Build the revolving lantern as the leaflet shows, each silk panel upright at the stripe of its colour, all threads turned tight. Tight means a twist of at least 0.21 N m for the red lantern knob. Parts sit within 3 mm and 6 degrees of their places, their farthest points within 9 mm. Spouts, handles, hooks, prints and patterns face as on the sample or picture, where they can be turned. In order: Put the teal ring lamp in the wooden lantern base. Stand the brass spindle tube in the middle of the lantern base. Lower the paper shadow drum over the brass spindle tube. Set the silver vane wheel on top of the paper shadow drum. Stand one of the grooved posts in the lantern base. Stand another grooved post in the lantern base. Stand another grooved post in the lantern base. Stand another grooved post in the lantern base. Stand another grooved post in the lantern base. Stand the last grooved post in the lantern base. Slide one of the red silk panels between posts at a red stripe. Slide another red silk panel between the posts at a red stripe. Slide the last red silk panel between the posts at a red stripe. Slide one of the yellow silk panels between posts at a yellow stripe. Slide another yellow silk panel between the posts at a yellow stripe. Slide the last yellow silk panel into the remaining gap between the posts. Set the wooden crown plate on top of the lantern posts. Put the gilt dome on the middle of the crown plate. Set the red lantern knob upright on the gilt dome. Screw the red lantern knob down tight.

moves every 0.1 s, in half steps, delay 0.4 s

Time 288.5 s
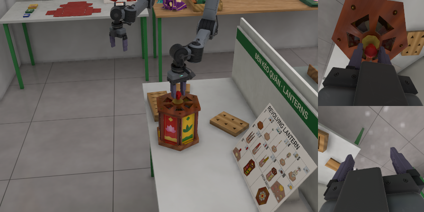C532 R432697743500600500423500563094e474643812 L515700602500600500583500556041e555645676

L500500500500400500500
L500500500500398500500
L500500500500398500500
L500500500500400500500
L500500500499398499500
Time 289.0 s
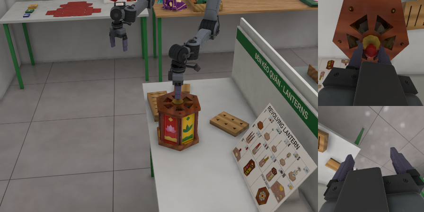C532 R432697743500600500423500563094e474643812 L515700602500600500500500600041e558646680

L500500500499398499500
L500500500500398500500
L500500500500398500500
L500500500500400500500
L500500500500400500500
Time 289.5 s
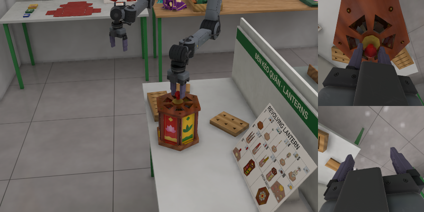C532 R432697743500600500423500563094e474643812 L515700602500600500416500555041e560647681

L500500500500398500500
L500500500500398500500
L500500500500400500500
L500500500500398500500
L500500500500398500500
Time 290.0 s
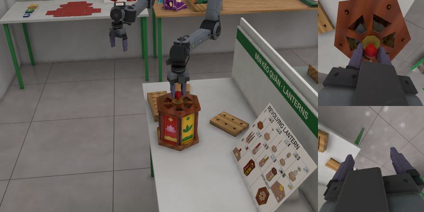C532 R432697743500600500423500563094e474643812 L515700602500600500408500461041e560646679

L500500500500398500500
L500500500500400500500
L501500499501400499494
L500498500501398499500
L500500500499406499500e496496490
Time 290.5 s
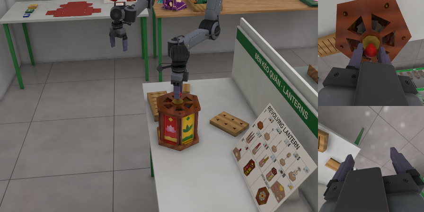C532 R432697743500600500423500563094e474643812 L515700602499600500481500402041e559645676

L500500500500442500494
hold
L500500500500498500494
hold
L500500500500502500494
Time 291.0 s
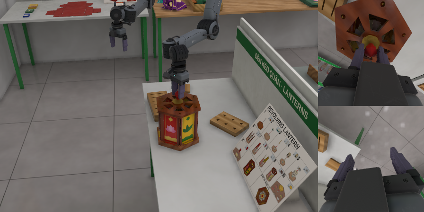C532 R431697743500600500423500563094e474643812 L515700602500600500566500425031e556643671

L500500500500508500500
L500500500500544500500
L500500500500582500500
L500500500500600500500
L500500500500602500500
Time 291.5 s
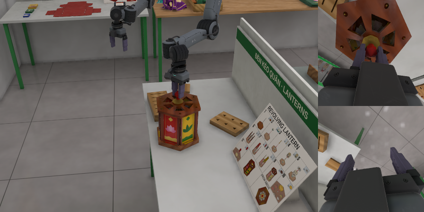C532 R432697743500600500423500563094e474643812 L515700602500600500569500427030e556643671

L500500500500602500500
L500500500500602500500
L500500500500602500500
L500500500500602500500
L500500500500602500500
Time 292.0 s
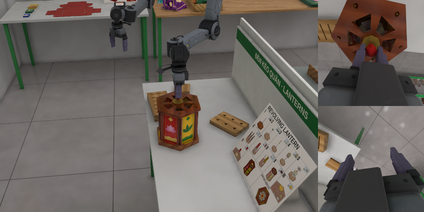C532 R432697743500600500423500563094e474643812 L515700602500600500494500400030e558645675

L500500500500600500500
L500500500500600500500
L500500500500602500500
L500502500500602500500
L500502500500602500500
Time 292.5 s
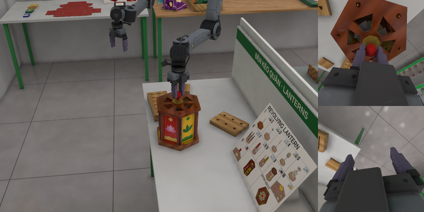C532 R432697743500600500423500563094e474643812 L515700602500600500413500450030e560646679

L500502500500602500500
L500502500500602500500
L500502500500602500500
L500502500500602500500
L500502500500600500500
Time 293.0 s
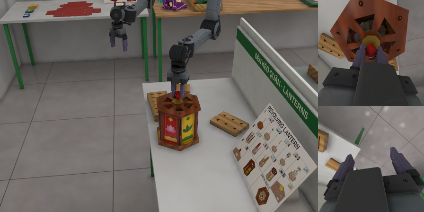C532 R432697743500600500423500563094e474643812 L515700602500600500410500544030e560647681

L500502500500602500500
L500502500500602500500
L500502500500602500500
L500502500500602500500
L500502500500602500500
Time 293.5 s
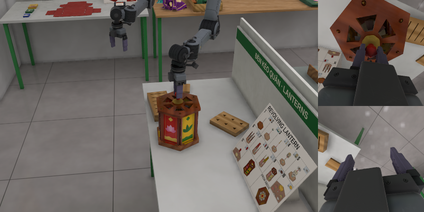C532 R432697743500600500423500563094e474643812 L515700602500600500487500599030e558647680

L500502500500602500500
L500502500500600500500
L500502500500602500500
L500502500500594500500
L500502500500558500500
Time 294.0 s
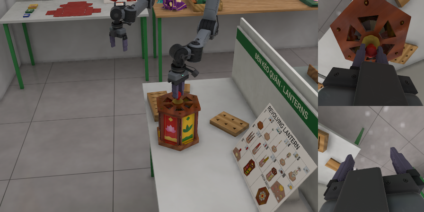C532 R432697743500600500423500563094e474643812 L515700602500600500575500566030e556645677

hold
L500502500500502500500
hold
L500500500500500500500
hold
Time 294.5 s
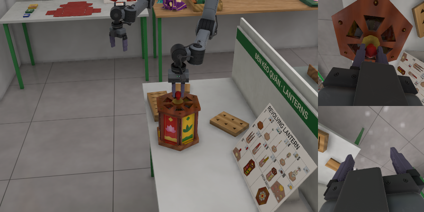C532 R432697743500600500423500563094e474643812 L515700602500600500600500497030e553643672

hold
hold
L500500500500498500511
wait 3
L500500500500496500500
L500500500500464500500
L500502500500424500500e512510525
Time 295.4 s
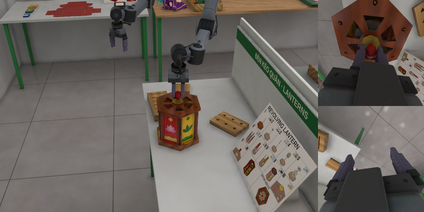C532 R432697743500600500423500563094e474643812 L515700602500600500600500496034e553643672

L500502500500402500500
L501500501500398500500
L500498500500398500500
L500500500500398500500
L500502500500400500500
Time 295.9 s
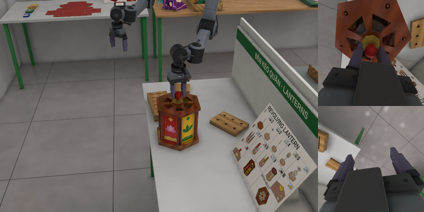C532 R432697743500600500423500563094e474643812 L515701602500600500594500535041e554644674

L500500500500400500500
L500500500500398500500
L500500500499398499500
L500500500499398499500
L500500500500398500500
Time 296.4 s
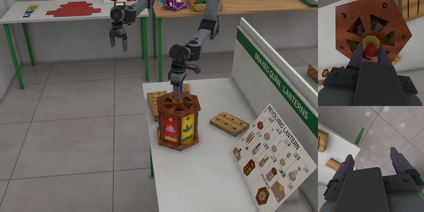C532 R432697743500600500423500563094e474643812 L515700602500600500523500597041e557646679

L500500500500398500500
L500500500500400500500
L500500500500400500500
L500500500500398500500
L500500500500398500500
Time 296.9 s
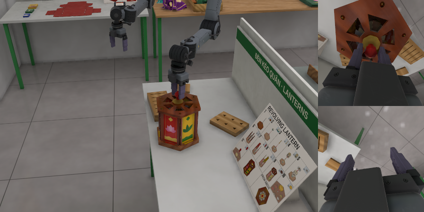C532 R432697743500600500423500563094e474643812 L515700602500600500431500573041e559647681

L500500500500398500500
L500500500500398500500
L500500500500398500500
L500500500500400500500
L500500500500400500500
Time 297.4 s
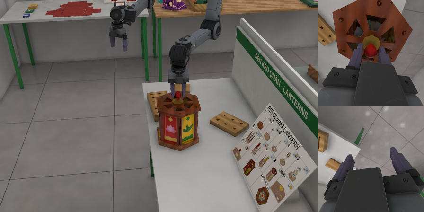C532 R432697743500600500423500563094e474643812 L515700602500600500401500484041e560647680

L500500500500398500500
L499500499500398500500
L500500500501398499500
L500500500501398499494
L501500499500400500500
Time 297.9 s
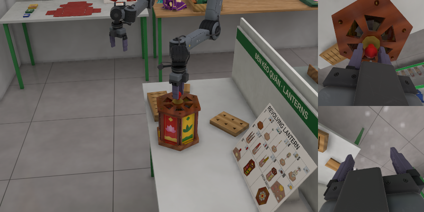C532 R432697743500600500423500563094e474643812 L515700602500600500458500409041e559646677

L500500500500402500500e495496491
L500500500500434500500
L500500500499474499494
L500500500
L500500500500502500494
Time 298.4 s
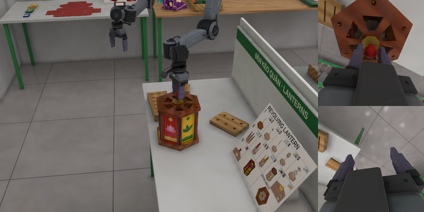C532 R431697743500600500423500563094e474643812 L515700602499600500552500415041e556644672

hold
L500500500500504500494
L500500500500536500500e509506513
L500500500500576500500
L500500500500596500500
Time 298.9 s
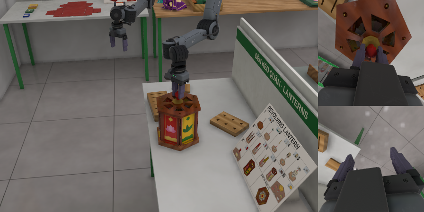C532 R432697743500600500423500563094e474643812 L515701602500600500569500427030e556643671

L500500500500602500500
L500500500500604500500
L500500500500602500500
L500500500500602500500
L500500500500602500500
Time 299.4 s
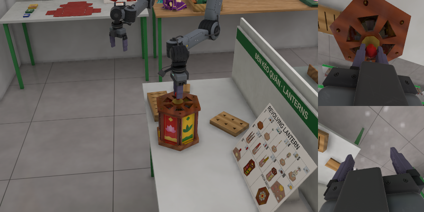C532 R432697743500600500423500563094e474643812 L515701602500600500518500402030e558645675

L500500500500602500500
L500500500500602500500
L500500500500602500500
L500500500500602500500
L500500500500602500500
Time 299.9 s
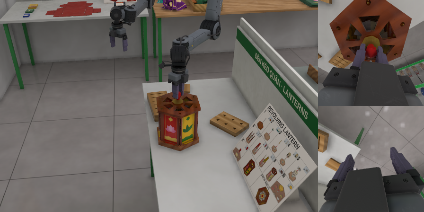C532 R432697743500600500423500563094e474643812 L515701602500600500428500431030e560646679

L500500500500600500500
L500500500500602500500
L500500500500602500500
L500500500500602500500
L500500500500602500500
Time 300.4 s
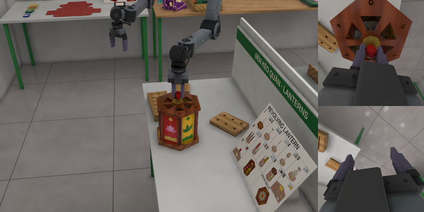C532 R432697743500600500423500563094e474643812 L515701602500600500402500522030e560647681

L500500500500602500500
L500500500500602500500
L500500500500602500500
L500500500500600500500
L500500500500602500500
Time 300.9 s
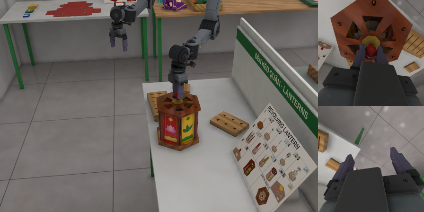C532 R432697743500600500423500563094e474643812 L515701602500600500464500593030e558647680

L501500499500602500500
L501500499500602500500
L500500500500602500500
L500500500500602500500
L500500500500598500500e496494487
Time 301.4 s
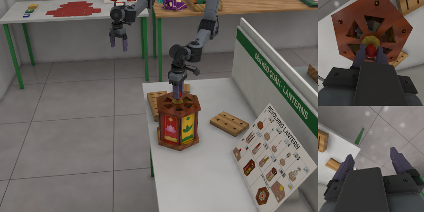C532 R432697743500600500423500563094e474643812 L515701602500600500558500582030e556645677

L500500500500566500500
hold
L500500500500504500500
hold
L500500500500500500511
